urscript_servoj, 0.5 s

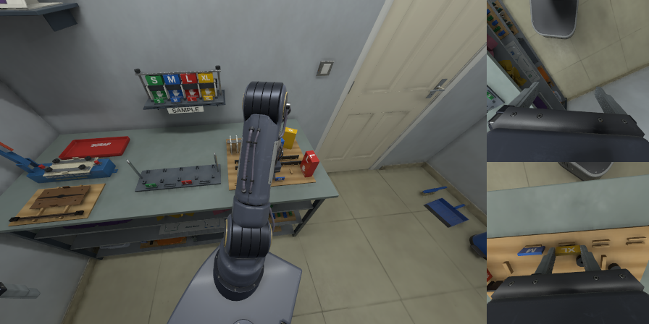R joints 61 20 -24 113 12 27 -35, 121 -565 44, 1 -3 -100, 84 55 -1, 49. L joints -15 12 2 98 -20 77 23, 409 174 302, 0 0 -100, 0 100 0, 110. Torso joints 566. Base. Head -63 49. Camera 7 -71 737, 29 -59 -75, -89 -45 0
servoj([1.0601, 0.3501, -0.4124, 1.9710, 0.2162, 0.4725, -0.6082]) # right
rq_move(142) # right
servoj([-0.2681, 0.2137, 0.0424, 1.7043, -0.3503, 1.3497, 0.4095]) # left
rq_move(0) # left
set_torso([0.566])
set_base([0.000, 0.000, 0.0000])
set_head([-1.1059, 0.8537])

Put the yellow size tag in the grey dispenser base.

servoj([0.8195, 0.2456, -0.4807, 2.0115, 0.0686, 0.5520, -0.3304]) # right
rq_move(165) # right
set_base([0.000, 0.000, 0.0002])
set_head([-1.1037, 0.8538])
